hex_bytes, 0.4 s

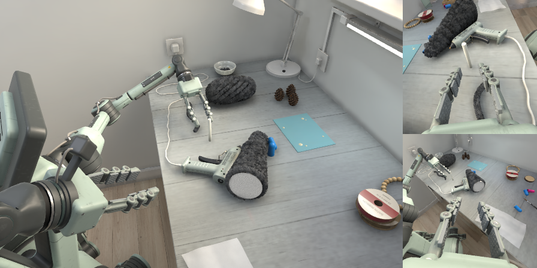R -128 401 349, 47 57 67, 70 23 -68, 43. L -19 655 880, 35 57 -74, -90 -1 -43, 43. Camera 718, -2 64 77, 100 4 0

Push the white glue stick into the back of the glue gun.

800800800800800800A1F81A800896805801806A1D
